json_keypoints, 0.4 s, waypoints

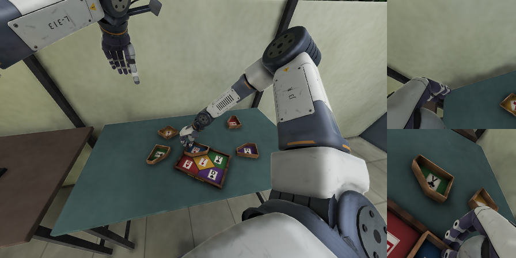R 531 -273 34, -9 -4 -100, 81 58 -9, 0, tips 15 39 124, 23 53 125, 6 53 125, -10 43 56, -22 42 51. L 614 -111 411, 0 0 -100, -100 0 0, 96, tips 15 12 123, 21 -106 124, 4 -106 125, -13 -107 122, -28 -104 102. Base. Camera 120 -45 563, 63 -40 -66, -54 -84 0
{"right": {"points": [541.1, -268.1, 153.4, 522.5, -278.8, 34.9, 538.7, -267.2, 33.0], "thumb": [15.2, 39.3, 124.0], "index": [22.9, 53.2, 124.8], "middle": [5.9, 52.6, 124.7], "ring": [-10.4, 42.6, 55.7], "little": [-22.0, 41.8, 50.6]}, "left": {"points": [614.0, -110.9, 530.8, 556.1, -110.9, 410.8, 672.1, -111.0, 410.9], "thumb": [15.0, 12.0, 123.1], "index": [21.1, -105.7, 124.2], "middle": [4.0, -106.2, 125.3], "ring": [-12.6, -106.9, 121.5], "little": [-28.2, -104.4, 102.2]}, "base": [0.0, 0.0, 0.000]}

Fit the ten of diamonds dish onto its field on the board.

{"right": {"points": [541.1, -268.2, 151.4, 521.0, -280.1, 33.1, 539.8, -266.6, 30.9], "thumb": [14.9, 36.1, 124.3], "index": [22.8, 56.5, 124.9], "middle": [6.1, 56.3, 124.8], "ring": [-10.7, 42.8, 55.4], "little": [-21.4, 41.4, 50.8]}, "left": {"points": [614.7, -111.0, 530.4, 556.7, -111.1, 410.4, 672.7, -111.1, 410.4]}}
